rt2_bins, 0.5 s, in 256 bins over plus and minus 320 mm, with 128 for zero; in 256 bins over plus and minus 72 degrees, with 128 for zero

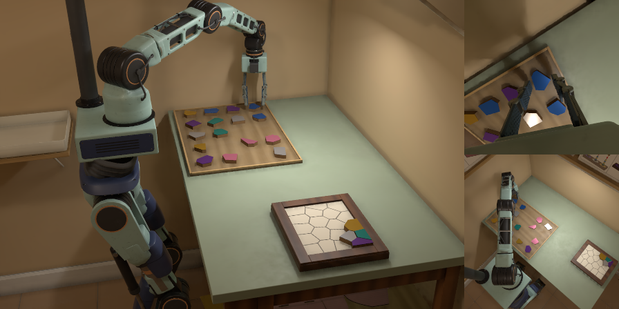R 514 483 49, 0 0 -100, 97 -25 0, 52. Base. Camera 39 -1551 907, 16 87 -47, 98 -20 -3

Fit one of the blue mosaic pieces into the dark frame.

0 128 128 124 128 128 128 159 128 128 128
